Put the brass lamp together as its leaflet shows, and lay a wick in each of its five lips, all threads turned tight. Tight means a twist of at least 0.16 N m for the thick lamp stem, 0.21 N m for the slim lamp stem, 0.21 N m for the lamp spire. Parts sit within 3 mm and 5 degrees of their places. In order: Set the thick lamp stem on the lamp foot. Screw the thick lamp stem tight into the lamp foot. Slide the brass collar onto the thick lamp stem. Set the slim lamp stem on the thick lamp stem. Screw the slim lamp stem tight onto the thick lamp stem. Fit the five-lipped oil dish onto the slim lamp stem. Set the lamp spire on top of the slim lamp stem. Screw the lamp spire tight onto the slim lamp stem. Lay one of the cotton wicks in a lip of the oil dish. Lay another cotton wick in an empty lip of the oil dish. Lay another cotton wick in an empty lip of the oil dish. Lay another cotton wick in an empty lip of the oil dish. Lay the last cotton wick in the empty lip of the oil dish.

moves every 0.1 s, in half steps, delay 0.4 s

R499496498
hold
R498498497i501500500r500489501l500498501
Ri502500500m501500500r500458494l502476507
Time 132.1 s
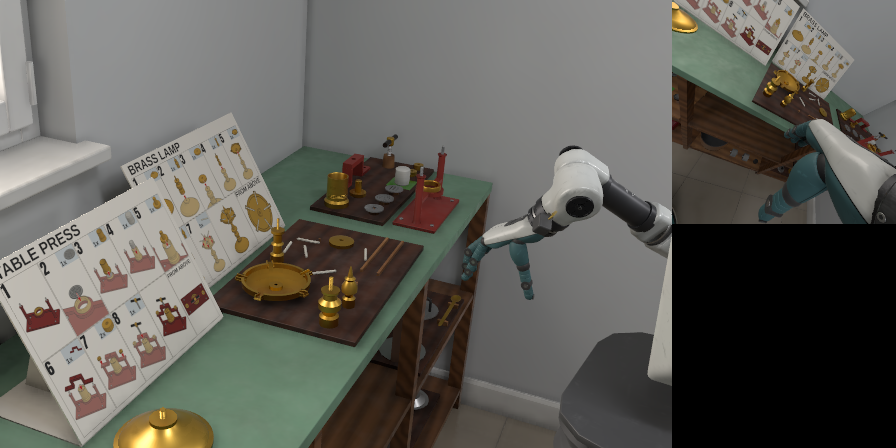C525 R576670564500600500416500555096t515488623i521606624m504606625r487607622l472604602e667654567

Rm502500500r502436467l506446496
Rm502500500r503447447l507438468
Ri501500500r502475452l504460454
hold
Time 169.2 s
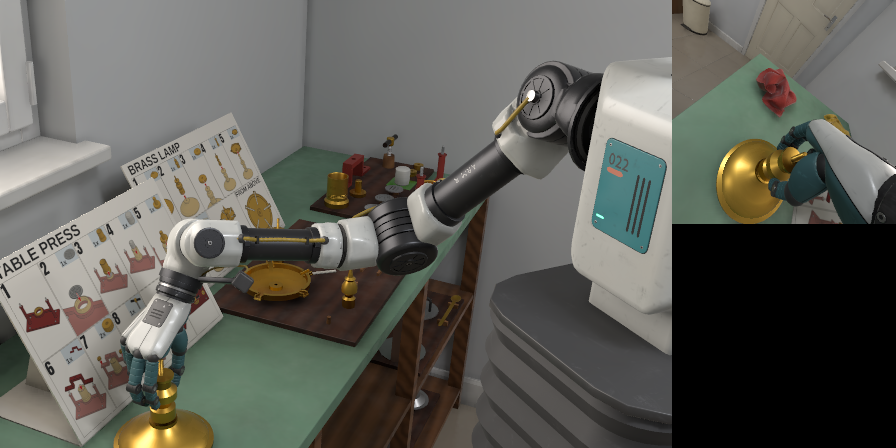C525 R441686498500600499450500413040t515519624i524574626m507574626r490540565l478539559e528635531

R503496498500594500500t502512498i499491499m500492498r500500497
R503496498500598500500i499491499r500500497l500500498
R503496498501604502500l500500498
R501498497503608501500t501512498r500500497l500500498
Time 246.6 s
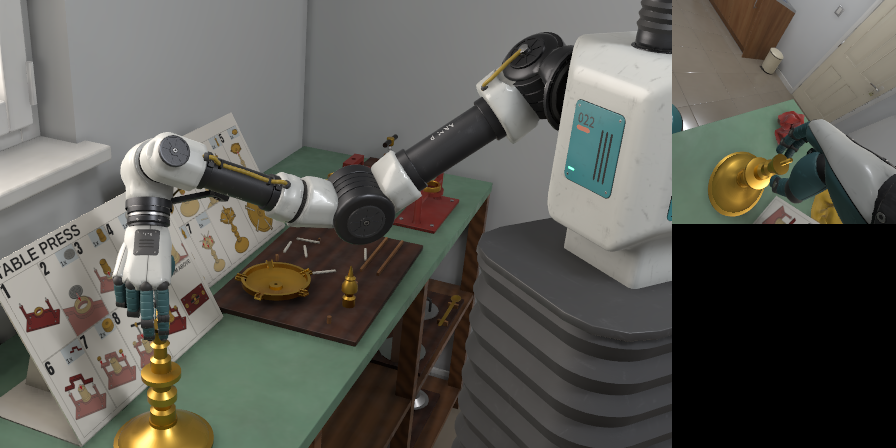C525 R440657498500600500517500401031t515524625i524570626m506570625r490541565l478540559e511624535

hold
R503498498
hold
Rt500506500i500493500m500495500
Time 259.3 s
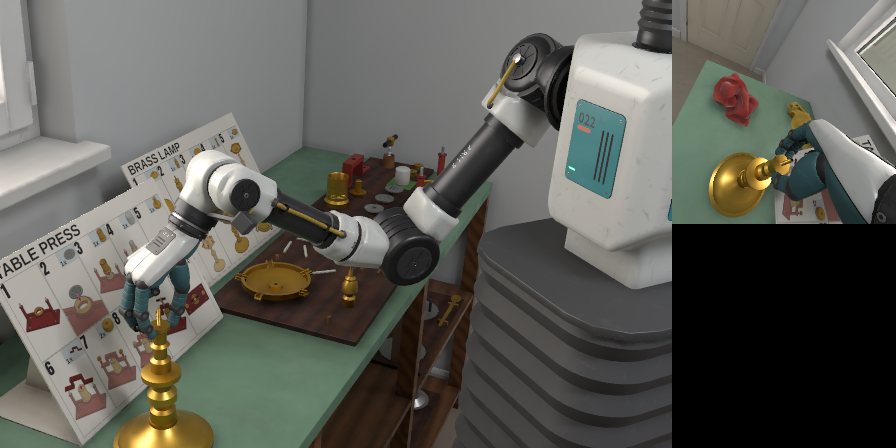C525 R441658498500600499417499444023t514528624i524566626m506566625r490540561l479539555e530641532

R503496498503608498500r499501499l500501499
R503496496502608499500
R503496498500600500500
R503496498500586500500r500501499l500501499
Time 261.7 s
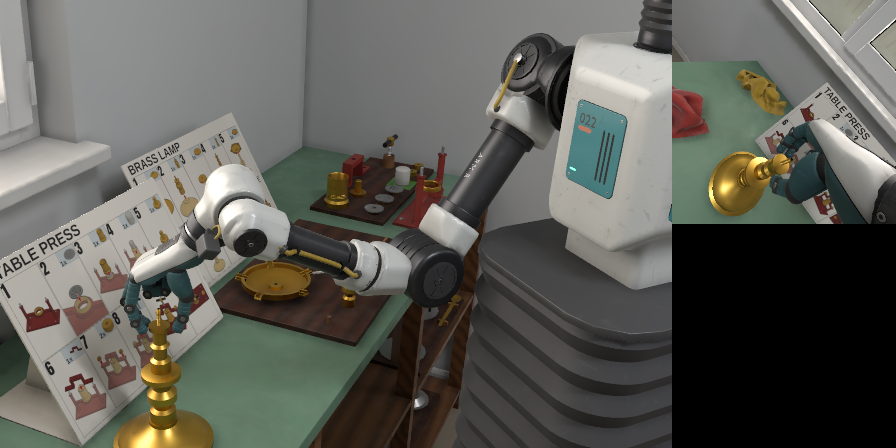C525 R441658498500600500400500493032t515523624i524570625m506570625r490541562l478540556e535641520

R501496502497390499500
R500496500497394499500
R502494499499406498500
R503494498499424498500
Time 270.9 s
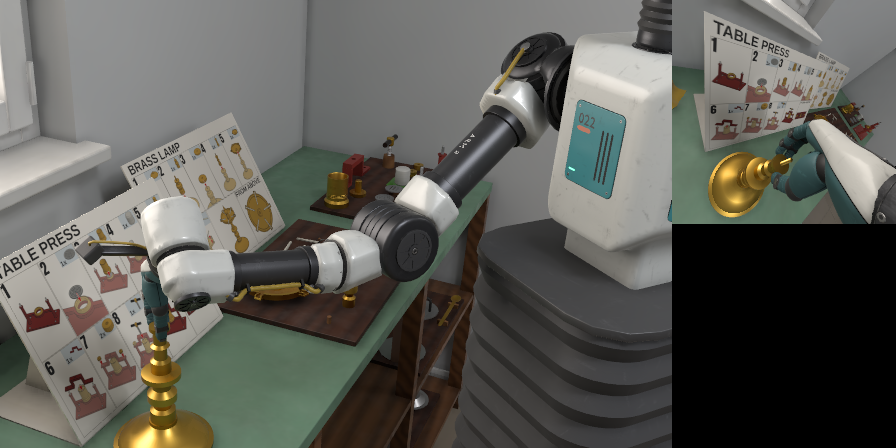C525 R441658497500600500471500596024t515528624i524566625m506566625r490543556l478542551e523622502

R502496499498450501500i500503500m500503500
R502496499498432501500i500501500r500500501l500500501
R504498500500412500500r500499502
R504496500500398500500r500498506l501498505
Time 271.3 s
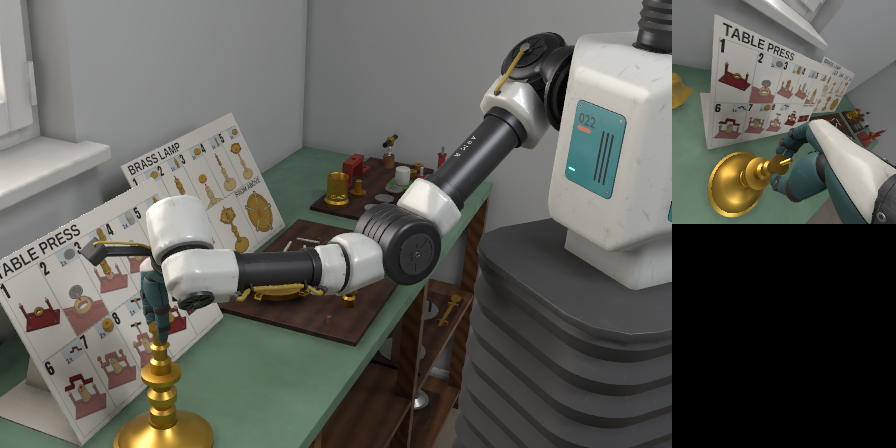C525 R441658497500600500462500593028t515525624i524568625m506568625r490543556l478542551e524623502

R503496501501392502500r500499504l501499503
R503496501501390502500i499500500l501498505
R502498499500390500500r501498503l501499504
R502496499500392500500r501498504
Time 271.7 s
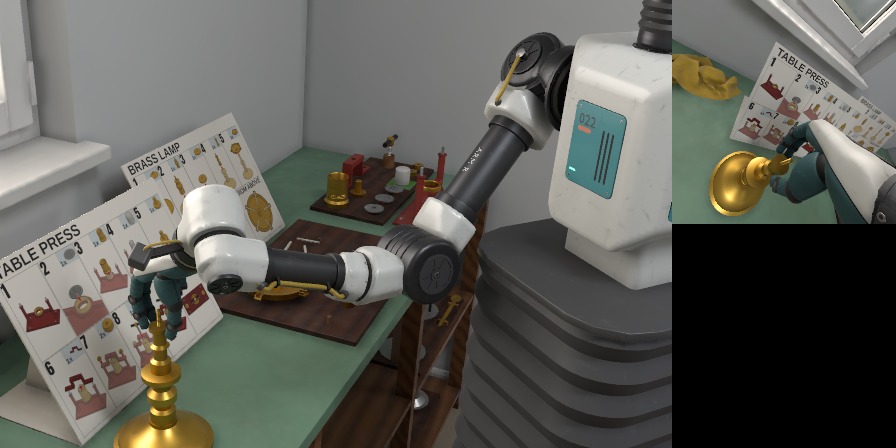C525 R441658497501600500419501559032t514524624i524570625m506571625r490542557l477542552e532633507

R502496499500390500500
R502496499499390498500r500500502l500500502
R503496501499390498500l500500501
R503496501497392499500r499501501
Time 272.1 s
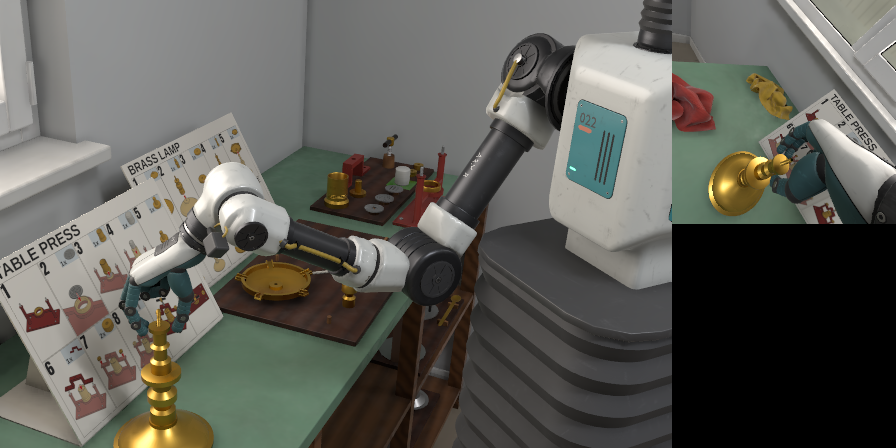C525 R441658498500600500402500481032t514524625i524570625m506571625r490540562l479539558e535641520

R501496502499390498500
R500496500499392498500r500501501
R502494499499406498500
R502494499499426498500
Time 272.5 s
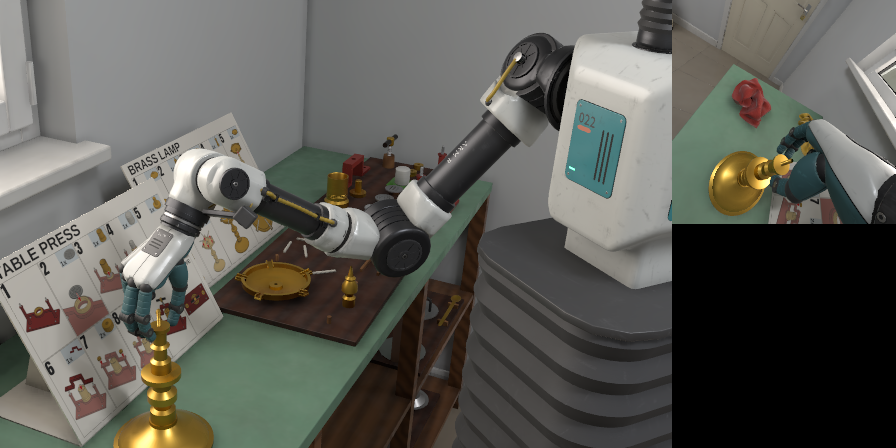C525 R441658498500600501446501416032t514524625i523570625m506571625r490539565l479539559e526638536

R504494500500456500500
hold
R505496502500498500500
hold
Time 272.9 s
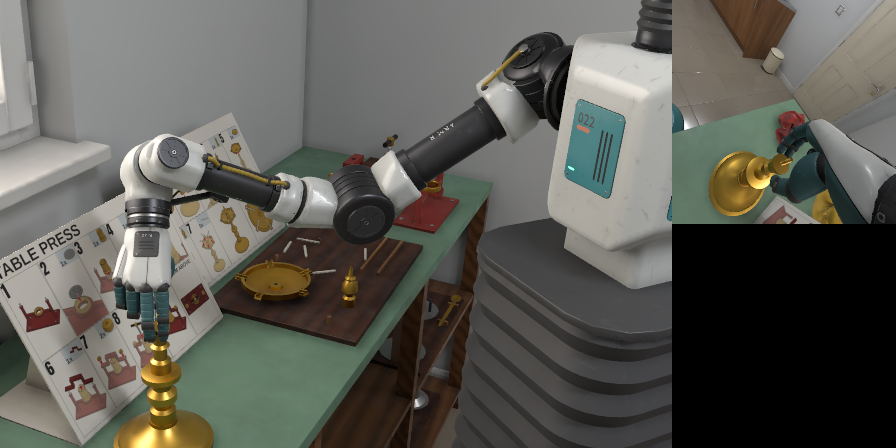C525 R440658498500600500517500401032t514524625i523570625m506571625r490540566l479539559e511623535

hold
R501498497500504500500t501506500i500496500m500495500
R503498496500510500500
R503496498501522502500i500496500m500495500
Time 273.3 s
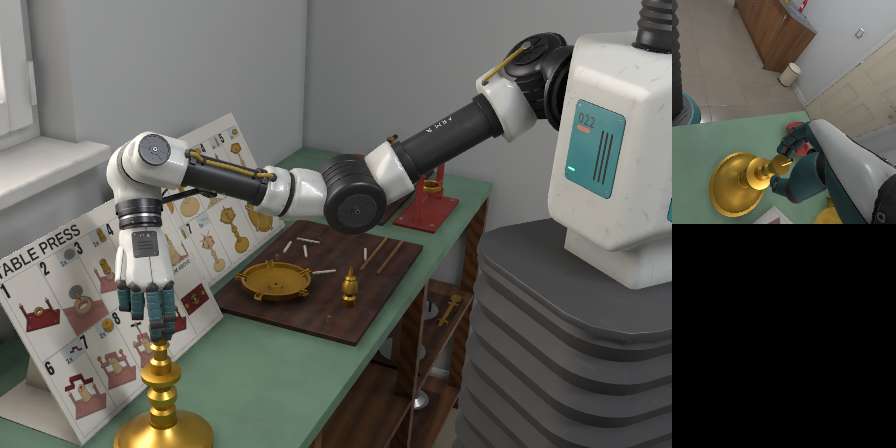C525 R441658498500600500529500404032t514524625i523570625m506571625r490540566l479539559e508618532

R504496500501534502500t500500499m500494500
R504496500500550500500t501505499m500498499
R504498500500564500500t502511497i500497499m500496498r500500497l500500498
R504498500500580500500t502514497i499496499m500495497l501500497
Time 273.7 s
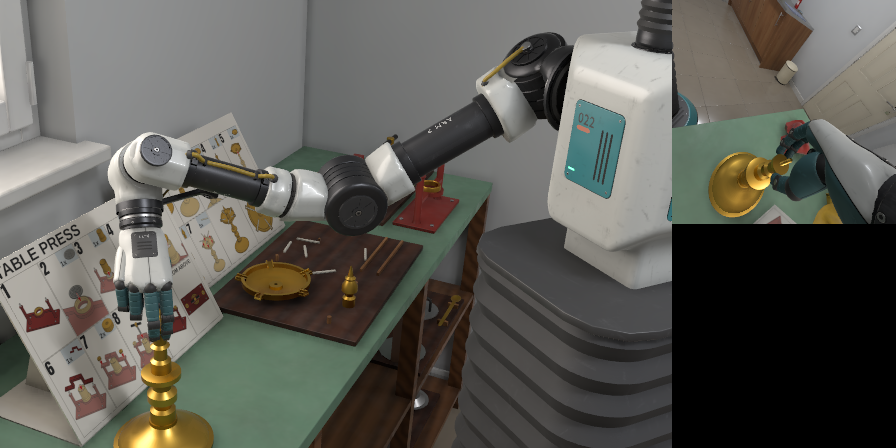C525 R440658498500600500524500403026t515527625i524568625m506567626r490540566l479539559e508619533

R504498500500596500500t502511497
R503498498500602500500t502511498i499495499r500500497l501501497
R505496497500602500500t502512497i499494498m499493497
R505496497501602502500r500500497l500500498
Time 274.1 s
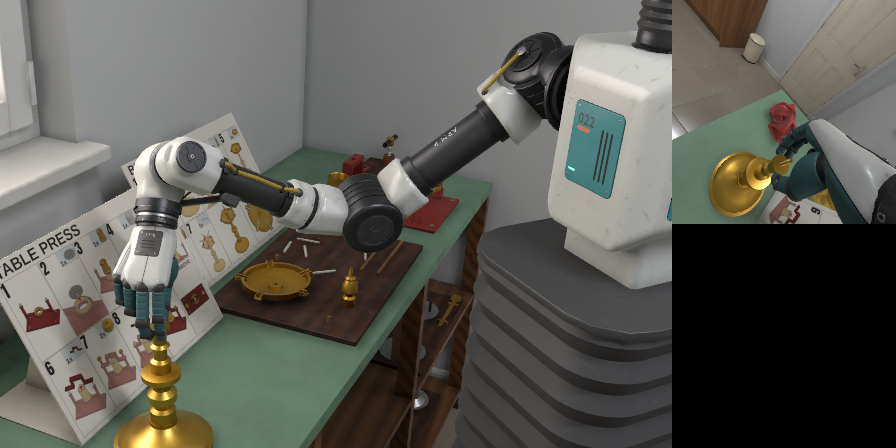C525 R441658498500600501484501401024t514528624i524567625m507567626r490540565l479539559e515628537

R503498496501604502500r500500497l500500498
R503496496500602500500l500500498
R503496498502602499500m500494498r500501497l500501498
R503496496502604499500
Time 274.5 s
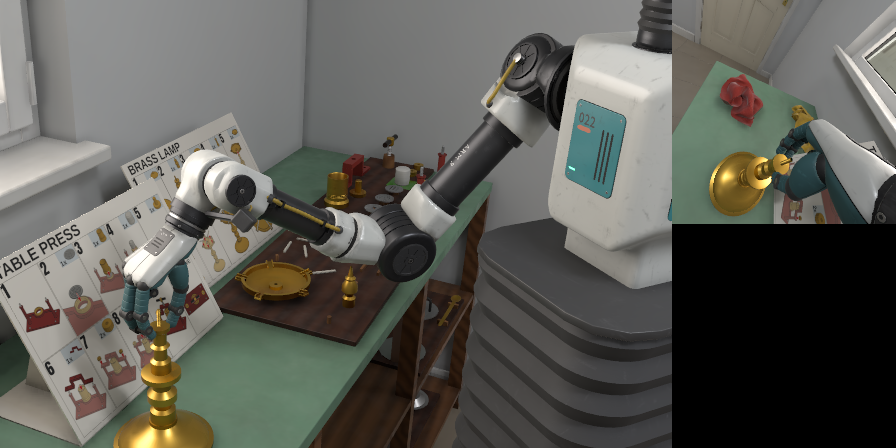C525 R441658498501600500421500438023t514529624i524567625m506567625r490540561l479540555e528639535

R503496496503598501500
R503496496503588501500r499501499l500501498
R501496497502570499500
R502496499502540499500t505512497r499501499
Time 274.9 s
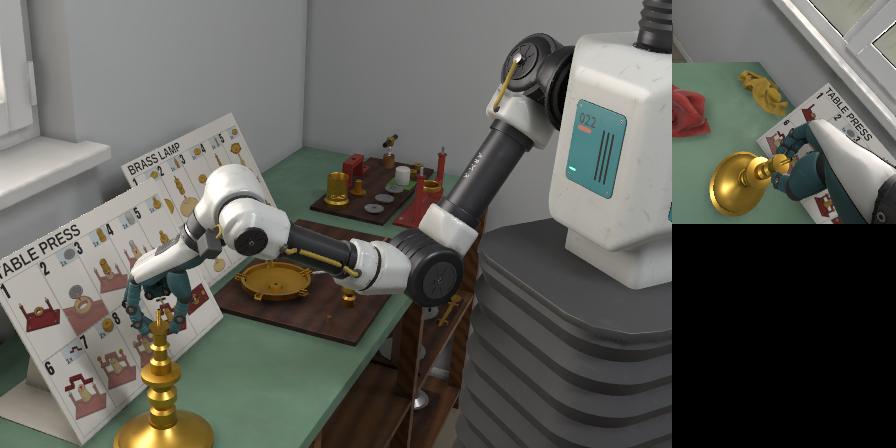C525 R441658498500600499400500510023t515529624i524567625m506566625r491541558l479540553e536641519

hold
Rt505511497i499496499m500495498r500501499
R502496499500502500500
Ri499495499r500501499
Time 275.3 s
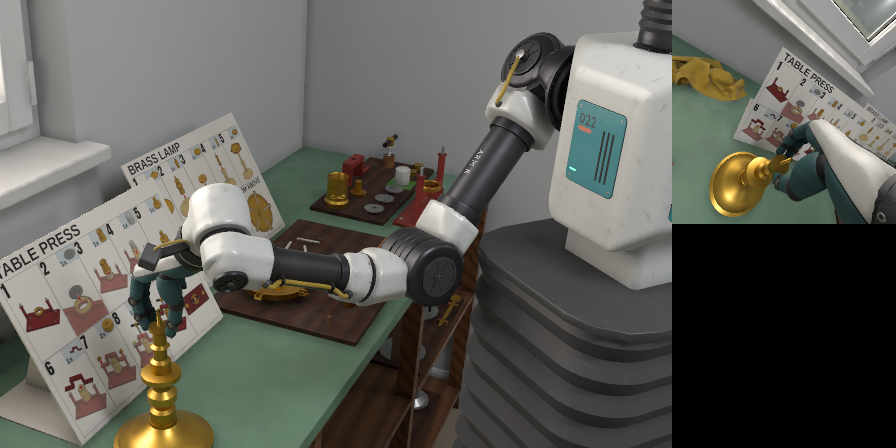C525 R441658497500600500422500563023t513528624i524567625m506566625r490542557l478541551e533635508

R501496497500500500500
Rt503516496i499493499m500493498
Rt504526491i499488497m500488496r500500501l500500501
Rt505531487i498485495m500486494
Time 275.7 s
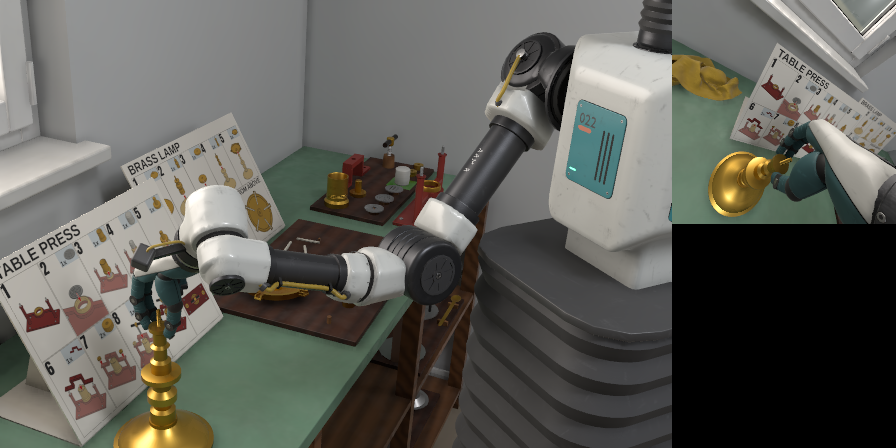C525 R441658497500600500424500565023t515528624i523567625m506566625r490542556l478542551e532634507

Rt505531487i498485495
R501496497500502500500t505532487i498484495m499485494r500500499
R501496497500512500500
R501496497500524500500l500500499
R501496497500530500500
R501496497500528500500
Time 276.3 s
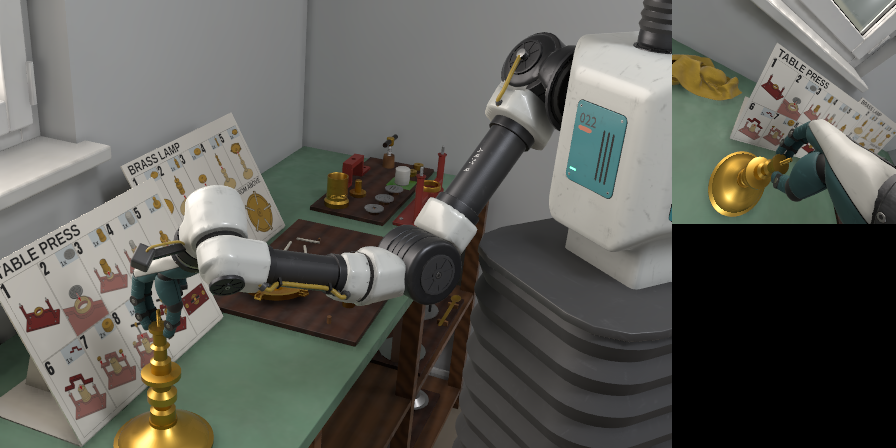C525 R441658497500600500424500565022t515529624i523566625m506565625r490543557l478542551e532634507

R502496499500518500500
hold
hold
R502496499500516500500
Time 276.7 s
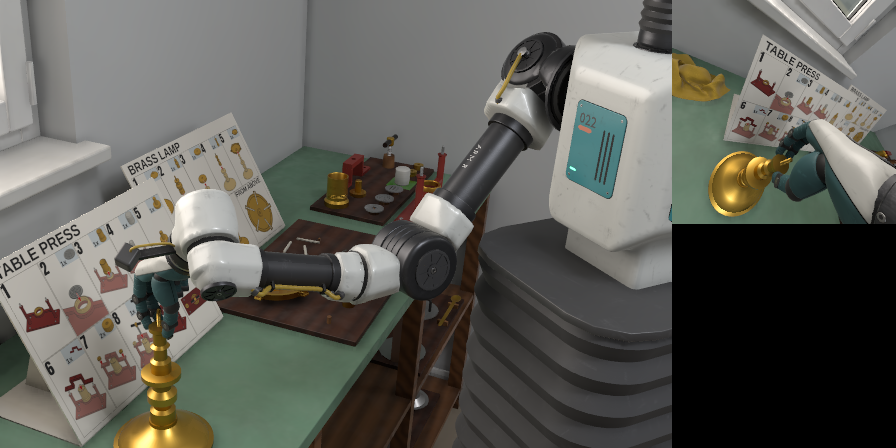C525 R441658497500600500437500577021t514529624i524566625m505565625r490542556l478542551e530631505

R501496497500532500500
R501496497500540500500
R502496499500538500500t507529489i497486495m500487494r500501500
R502496499500524500500t507531488i497484495m500485494
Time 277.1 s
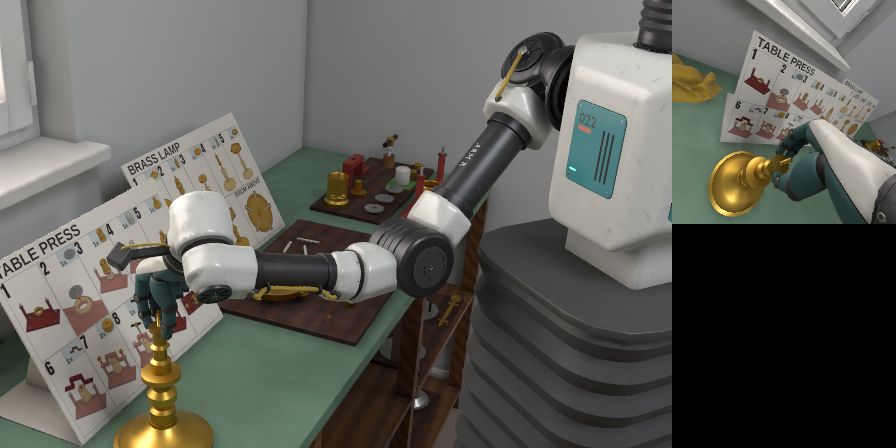C525 R441658497500600500442500581021t514529624i524566625m505565625r490542556l478542551e529630505

Rt507532487
hold
hold
R500496500500508500500
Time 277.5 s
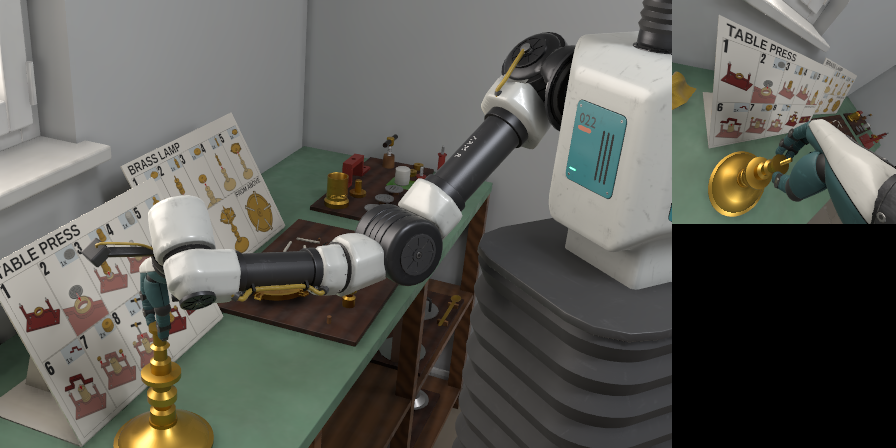C525 R441658497500600500466500594021t514529624i524566625m505565625r490543556l478542551e524624502

R500496500500518500500
R502496499499522503500
R502494499499520503500
R502496499500512500500
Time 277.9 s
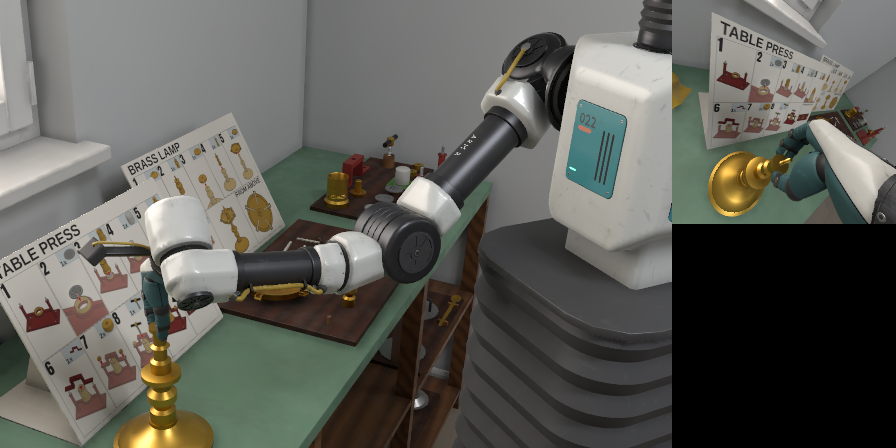C525 R441658497500600500468500595021t515529624i524566625m505565625r490543556l478542551e523623502

hold
R500494500500502500500
hold
hold
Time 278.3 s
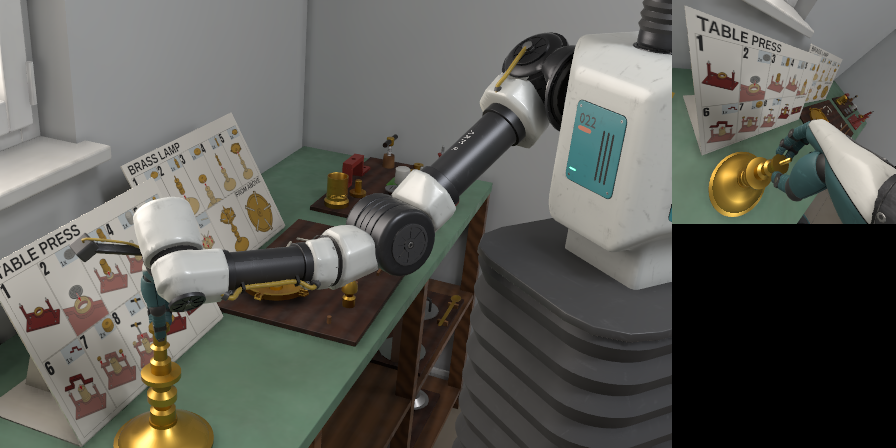C525 R441658497500600500481500598021t515529624i524566625m505565625r490543556l478542551e521620501

R502496499
hold
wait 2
R502496499500498500500t505527490i498485495m500488495
R500496500500494500500t502512497i499494498m500495498
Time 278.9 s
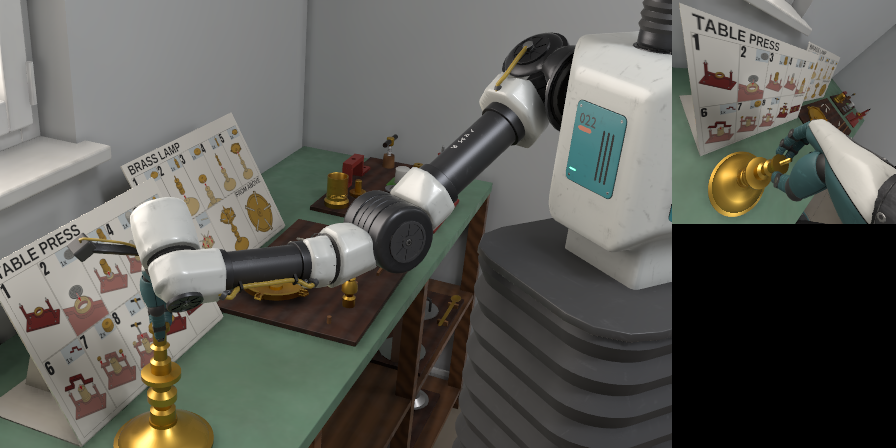C525 R441658497500600500483500599021t515529624i524566625m505565625r490543556l478542551e520618501

R500496500500484500500t500499500i500501500m500501500
R502496499500470500500t500497500i500503500m500503500
R502496499498452501500t500496500i500505500m500505500
R504496500500438500500
R506498499500422500500i500501500
R504498500500410500500t500498500i500499500r500499502l500499501
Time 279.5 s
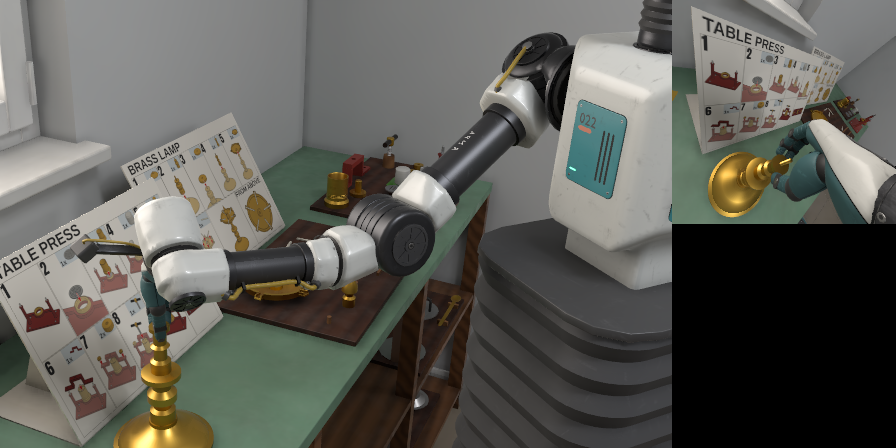C525 R441658497500600500475500597025t515527624i524567625m505566625r490543556l478542551e521620501

R504496503501406502500t500499500m501500500r500496504l501498505
R503496501501404502500r500499505l501499504
R504498500500418500500m501500500r500499503l501498504
R504496500500434500500r500501505l501499504
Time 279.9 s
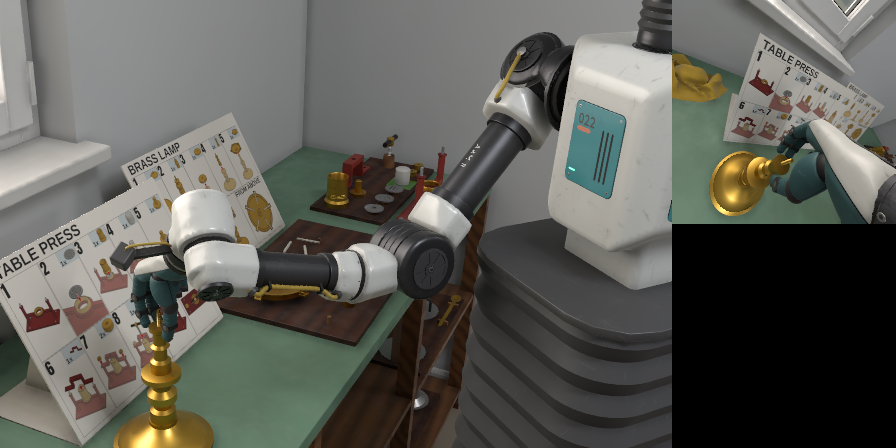C525 R441658497501600499431501572031t515524624i524571625m505570625r490543556l478542551e529630505

R502496499500462500500l500499504
Rl500501503
R503498498500498500500r500500502l500500502
hold
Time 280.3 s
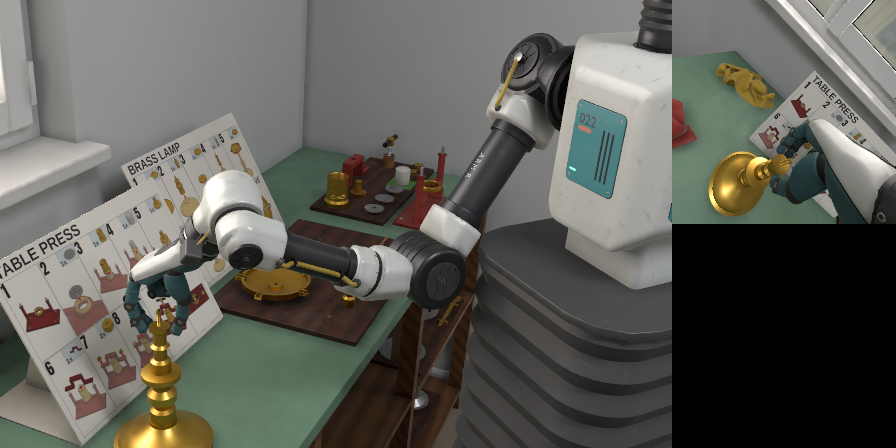C525 R441658498500600500401500516032t514523624i524570625m506570625r490541561l478539555e536639514

Rr500499501
Rr500499501
hold
R503496501
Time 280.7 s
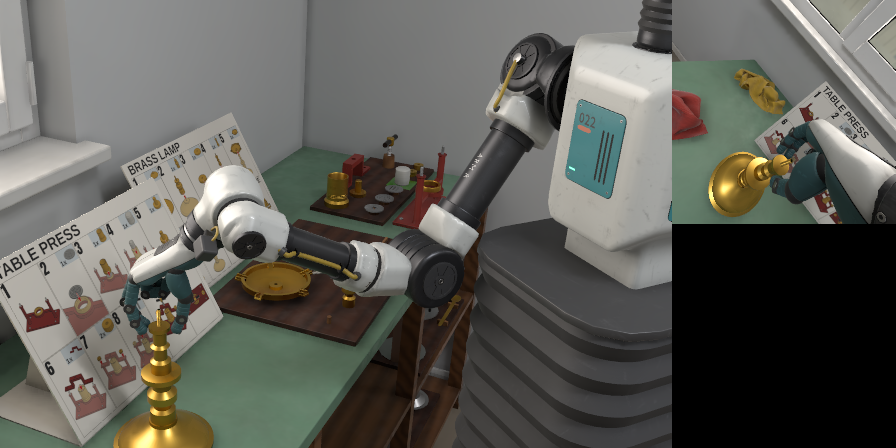C525 R441658497500600500400500505032t514523624i524570625m506570625r490541565l478539559e536640517

R503496501
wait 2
Rt501505500i500496500m500495500
hold
Rt500505500i500496500m500495500
R504498500t500500499i500501500m500499500
R504498500t501512497i499495499m500494498r500500499l501501499
Rt502523492i498489497m500489495r500500497l501500497
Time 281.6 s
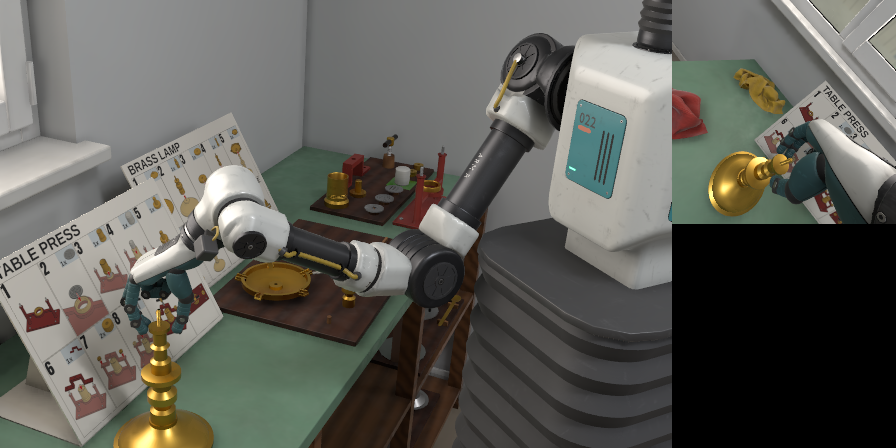C525 R441658498500600500400500505030t515524624i524569625m506569625r490540566l478539560e536641518

Rt503527491i498486496m500486494
Rt502520494i499489497m500489496r500500497l501500497
Rt502520494i499488497r500500497l501500497
hold
Rr500500497l500500498
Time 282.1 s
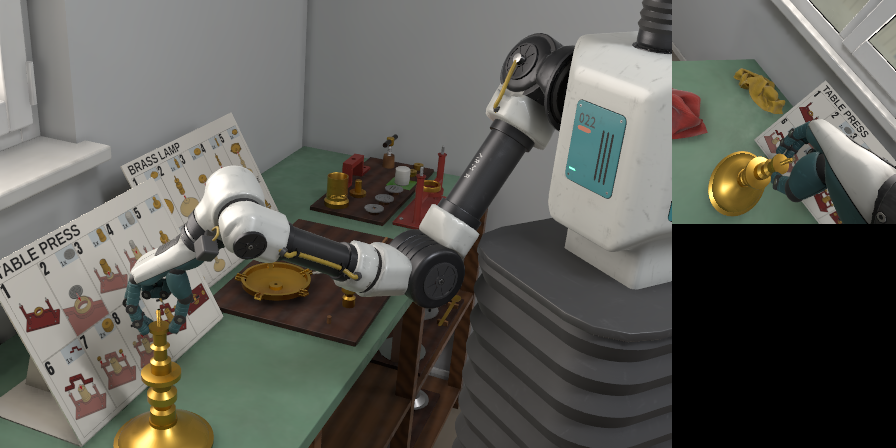C525 R441658498500600500400500505023t515529624i524567625m506566625r490540565l479539559e536641518

Rr500500497l500500498
hold
Rt502522493r499501498l500501498
R503496498500508500500i498488496m499488495
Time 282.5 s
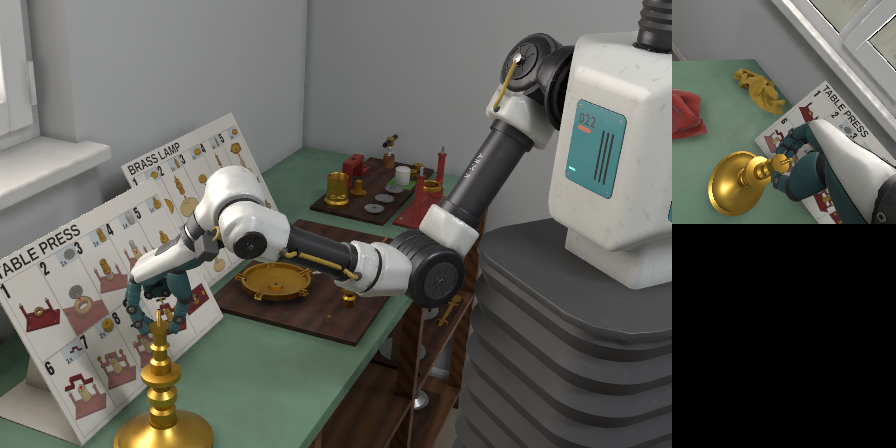C525 R441658498500600500400500505022t515529624i524567625m506566625r491540561l480539555e536641518

R503496498500524500500t502523492r499501499
R503496498500536500500i498487496r500501499l500501499
R502496499501540502500t504525491m500487494
R502496499501532502500t506527490i497485496m500485494r500501499l500501499
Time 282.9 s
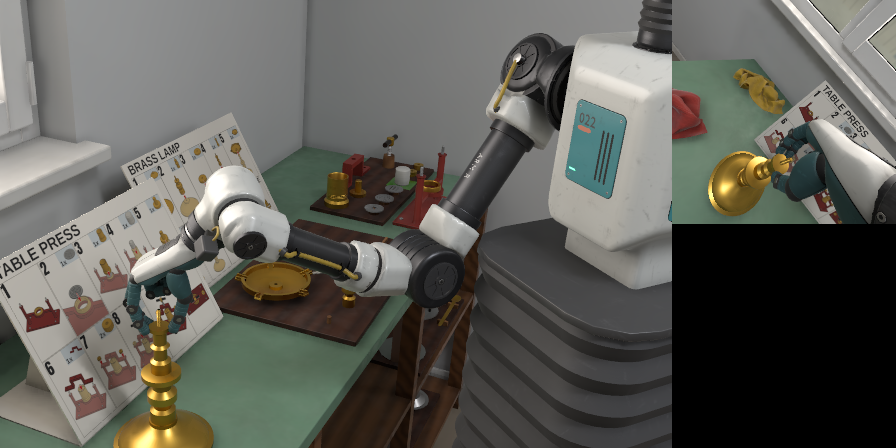C525 R441658498500600500400500506022t515529624i524567625m506566625r490540558l479540552e536641518

R503496501500516500500t509529488i497485495m500484493r500501499l500501499
hold
Rt511529488r500502499
Rt512529488
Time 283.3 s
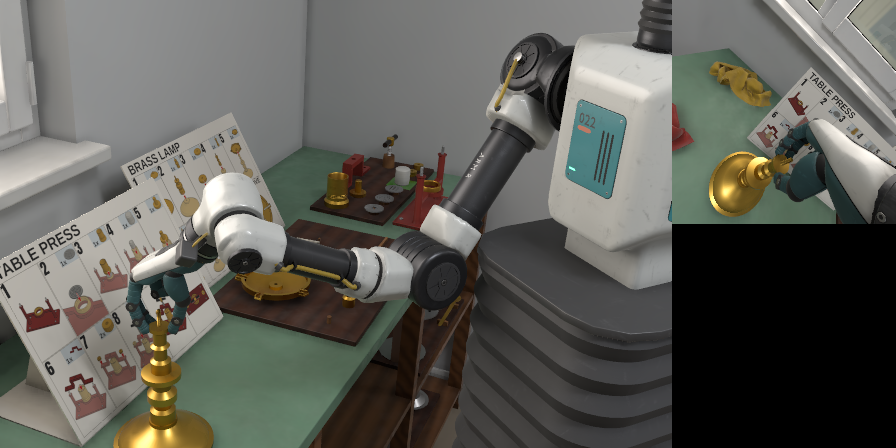C525 R441658497500600500405500530021t510530623i525565625m506566625r490541557l478541551e536639513

Rt506515496i498493498m499492497r500501500
R503496498500498500500t499500500i499500500m500499500r500499500
R503496498500490500500t499498500i500502500m500502500
R503496501500478500500t500496500i500504500m500504500r500499500
R503496501500468500500
R503496501501462502500
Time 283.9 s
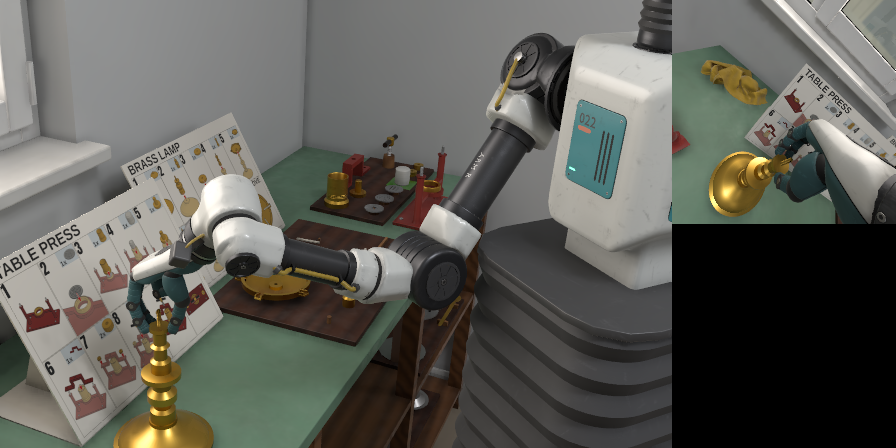C525 R441658497500600500406500534021t511529623i525565625m506566625r490543556l478542551e536638512

R503496498501470502500t501498500r500499502l500499501
R503496498500484500500t503498500i499500500r500497503l501497503
Rt504499501r500499506l501498505
Ri499500500r500499504
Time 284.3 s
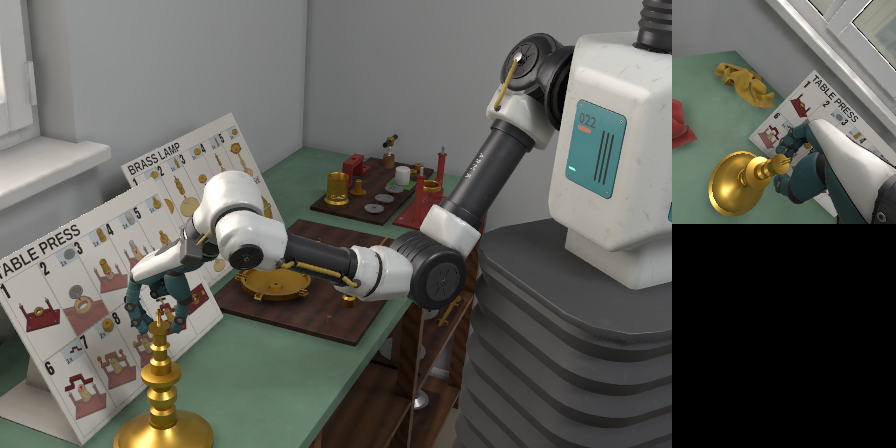C525 R441658498500600500402500519028t510526624i525569625m506569625r490542556l478542551e536640515

Rt502500501r500500503l500501504
Rr500500502l500500503
Rt501505500i500496500m500495500r500500505l500500504
Rt501506500
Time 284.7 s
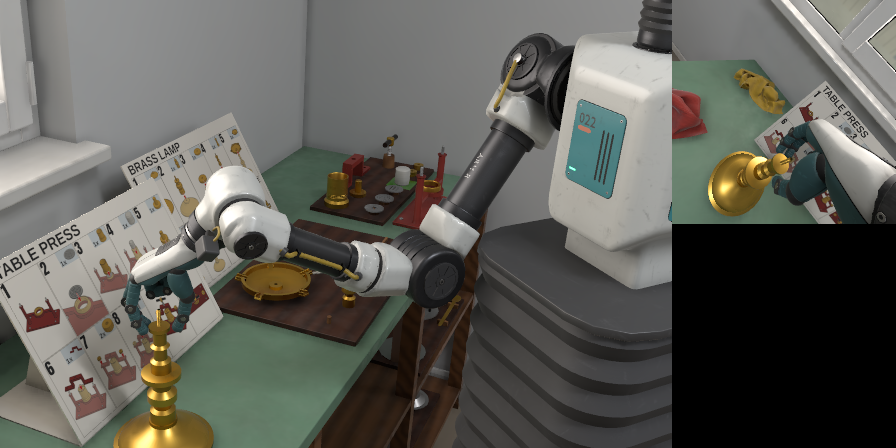C525 R441658498500600500400500505031t512524624i524570625m506570625r490540559l479539553e536641518

Rt501506500i500496500m500495500
Rt500501500i499499500m500499500
Rt501512496i499494498m500494497r500500498l500500499
Rt503524491i498488496m500488495r500500497l500500497
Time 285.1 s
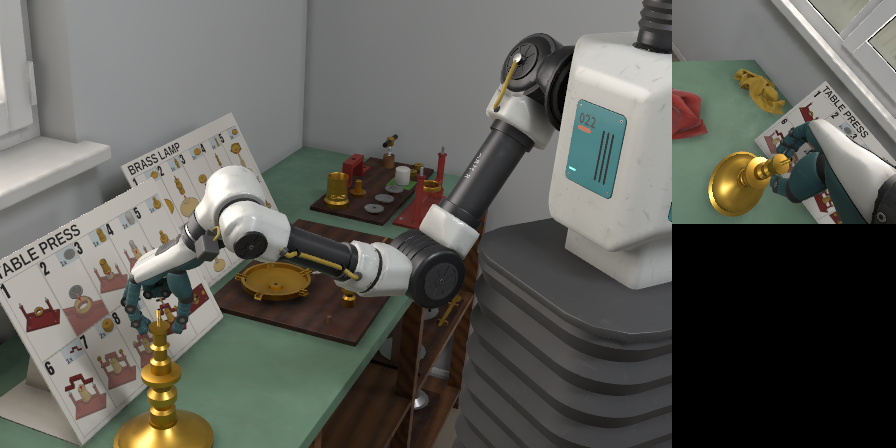C525 R441658498500600500400500505030t514524625i524569625m506570625r490540563l479539558e536641518

Rt504532487i498484495m499484493l501500497
Rr500500497
R502496499i498484495r500500497l501501498
Rl500500498
Rr500500497l500500498
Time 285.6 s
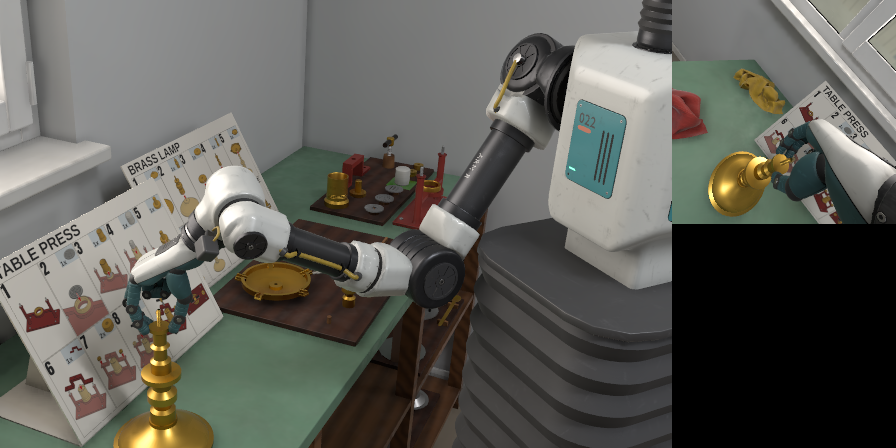C525 R441658498500600500400500505022t515529624i524567625m506566625r491540564l478540558e536641518

Rr500500497l500500498
R502496499500504500500
R502496499500518500500r499501497l500501498
R502496499500532500500
R502496499500538500500
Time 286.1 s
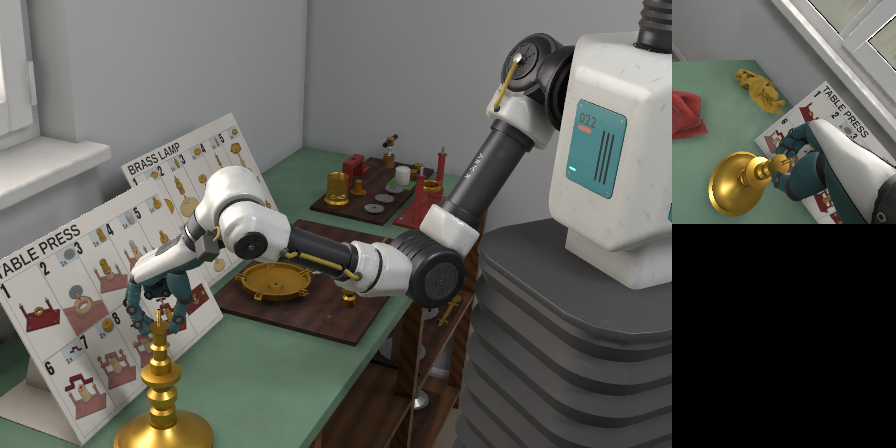C525 R441658498500600500400500505021t514530624i525566625m505565625r491540561l479540555e536641518

R502496499500536500500r500501499l500501498
R502496499501524502500
hold
Rt511530488r500502499
